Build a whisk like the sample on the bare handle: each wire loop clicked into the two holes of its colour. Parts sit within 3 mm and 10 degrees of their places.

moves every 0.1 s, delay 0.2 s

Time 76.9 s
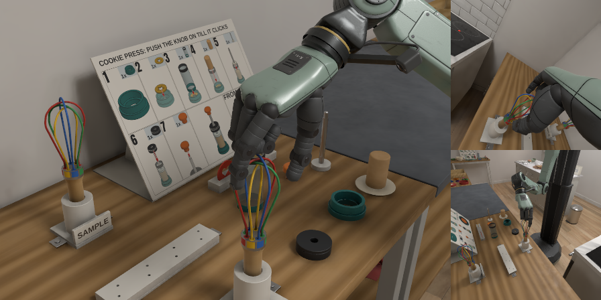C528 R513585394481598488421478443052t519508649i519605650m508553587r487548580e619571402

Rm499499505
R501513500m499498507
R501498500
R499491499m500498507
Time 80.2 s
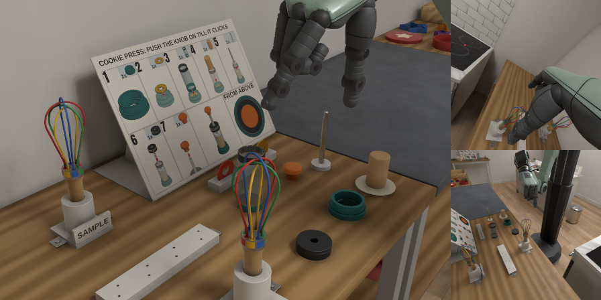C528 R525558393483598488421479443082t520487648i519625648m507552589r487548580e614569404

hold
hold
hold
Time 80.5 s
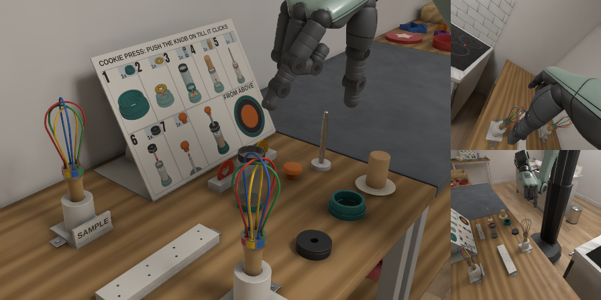C528 R526558393483598488421479443082t520487648i519625648m507552589r487548580e614569404

hold
hold
hold
hold
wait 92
done
